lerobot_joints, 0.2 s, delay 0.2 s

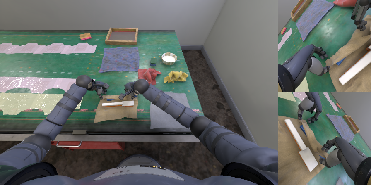R joints 35 9 -56 87 19 -66 24, 533 57 886, 1 -1 -100, 84 55 0, 28, tips 15 25 125, 24 68 126, 6 68 125, -10 41 66, -21 39 60. L joints 22 31 -26 93 29 -74 17, 546 244 870, -17 3 -98, -98 13 18, 32, tips 15 -23 124, 24 -71 126, 6 -70 125, -10 -41 66, -21 -40 59. Torso joints 804. Base. Head 0 55. Camera 122 0 1505, 57 0 -82, 0 -100 0
{"right_j1.pos": 35.2, "right_j2.pos": 8.8, "right_j3.pos": -56.0, "right_j4.pos": 87.2, "right_j5.pos": 18.9, "right_j6.pos": -66.2, "right_j7.pos": 24.1, "right_grip.pos": 29, "right_thumb_x.pos": 15.3, "right_thumb_y.pos": 24.9, "right_thumb_z.pos": 124.5, "right_index_x.pos": 24.1, "right_index_y.pos": 68.0, "right_index_z.pos": 125.7, "right_middle_x.pos": 6.2, "right_middle_y.pos": 68.2, "right_middle_z.pos": 124.9, "right_ring_x.pos": -10.0, "right_ring_y.pos": 40.7, "right_ring_z.pos": 66.3, "right_little_x.pos": -21.3, "right_little_y.pos": 38.8, "right_little_z.pos": 59.6, "left_j1.pos": 21.9, "left_j2.pos": 30.5, "left_j3.pos": -26.2, "left_j4.pos": 93.3, "left_j5.pos": 28.6, "left_j6.pos": -74.2, "left_j7.pos": 17.2, "left_grip.pos": 34, "left_thumb_x.pos": 14.5, "left_thumb_y.pos": -23.1, "left_thumb_z.pos": 124.3, "left_index_x.pos": 24.2, "left_index_y.pos": -70.7, "left_index_z.pos": 125.7, "left_middle_x.pos": 6.2, "left_middle_y.pos": -70.3, "left_middle_z.pos": 125.3, "left_ring_x.pos": -9.9, "left_ring_y.pos": -40.8, "left_ring_z.pos": 65.7, "left_little_x.pos": -21.1, "left_little_y.pos": -39.6, "left_little_z.pos": 59.4, "t1.pos": 804.1, "forward.pos": 0.0, "left.pos": 0.0, "turn_left.pos": 0.0, "pan.pos": 0.0, "tilt.pos": 55.0}

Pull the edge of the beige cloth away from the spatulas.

{"right_j1.pos": 35.0, "right_j2.pos": 8.8, "right_j3.pos": -56.1, "right_j4.pos": 86.8, "right_j5.pos": 18.7, "right_j6.pos": -65.7, "right_j7.pos": 24.0, "right_grip.pos": 23, "right_thumb_x.pos": 15.3, "right_thumb_y.pos": 30.0, "right_thumb_z.pos": 124.5, "right_index_x.pos": 24.1, "right_index_y.pos": 63.0, "right_index_z.pos": 125.7, "right_middle_x.pos": 6.2, "right_middle_y.pos": 65.2, "right_middle_z.pos": 125.9, "right_ring_x.pos": -10.0, "right_ring_y.pos": 40.8, "right_ring_z.pos": 65.8, "right_little_x.pos": -21.0, "right_little_y.pos": 38.8, "right_little_z.pos": 59.6, "left_j1.pos": 21.9, "left_j2.pos": 30.5, "left_j3.pos": -26.2, "left_j4.pos": 93.3, "left_j5.pos": 28.7, "left_j6.pos": -74.2, "left_j7.pos": 17.2, "left_grip.pos": 34, "left_thumb_x.pos": 14.7, "left_thumb_y.pos": -23.0, "left_thumb_z.pos": 124.2, "left_index_x.pos": 24.2, "left_index_y.pos": -70.8, "left_index_z.pos": 125.7, "left_middle_x.pos": 6.2, "left_middle_y.pos": -70.3, "left_middle_z.pos": 125.3, "left_ring_x.pos": -9.9, "left_ring_y.pos": -40.7, "left_ring_z.pos": 65.8, "left_little_x.pos": -20.8, "left_little_y.pos": -39.5, "left_little_z.pos": 59.5, "t1.pos": 804.1, "forward.pos": 0.0, "left.pos": 0.0, "turn_left.pos": 0.0, "pan.pos": 0.0, "tilt.pos": 55.0}
